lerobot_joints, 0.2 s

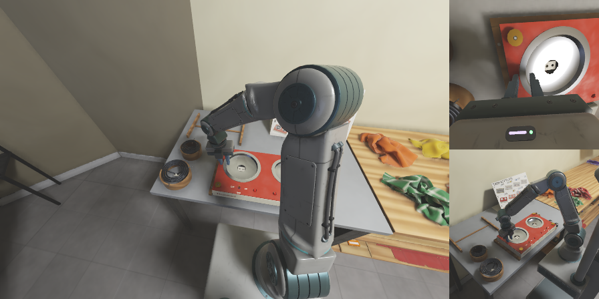R joints -14 24 30 114 -25 55 58, 414 234 76, 1 -19 -98, 0 -98 19, 23. Torso joints 425. Base. Camera 1 164 634, 65 11 -75, 17 -99 0
{"j1.pos": -13.8, "j2.pos": 23.7, "j3.pos": 29.7, "j4.pos": 113.7, "j5.pos": -24.9, "j6.pos": 55.2, "j7.pos": 58.2, "grip.pos": 21, "t1.pos": 424.8, "forward.pos": 0.0, "left.pos": 0.0, "turn_left.pos": 0.0}

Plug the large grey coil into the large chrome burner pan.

{"j1.pos": -15.2, "j2.pos": 22.5, "j3.pos": 29.6, "j4.pos": 112.4, "j5.pos": -22.9, "j6.pos": 57.0, "j7.pos": 62.2, "grip.pos": 21, "t1.pos": 424.8, "forward.pos": 0.0, "left.pos": 0.0, "turn_left.pos": 0.0}
